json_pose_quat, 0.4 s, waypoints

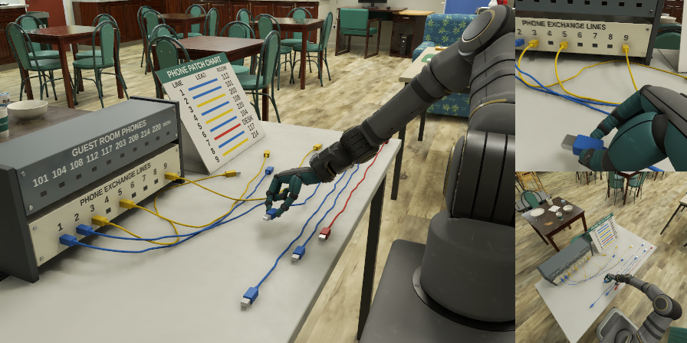R 426 -220 869, 21 63 -74, 95 -31 0, 5, tips 13 27 104, 13 50 105, 6 38 53. Base. Camera 114 560 1312, 38 -84 -39, -91 -41 0
{"arm": {"position": [0.426, -0.220, 0.869], "rotation": [0.209, -0.756, -0.548, -0.290], "gripper": 0.005, "thumb": [0.013, 0.027, 0.104], "index": [0.013, 0.050, 0.105], "middle": [0.006, 0.038, 0.053]}, "base": [0.000, 0.000, 0.000]}

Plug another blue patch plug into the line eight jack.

{"arm": {"position": [0.520, -0.229, 0.889], "rotation": [0.126, -0.877, -0.325, -0.332], "gripper": 0.000, "thumb": [0.014, 0.037, 0.101], "index": [0.015, 0.042, 0.102]}}
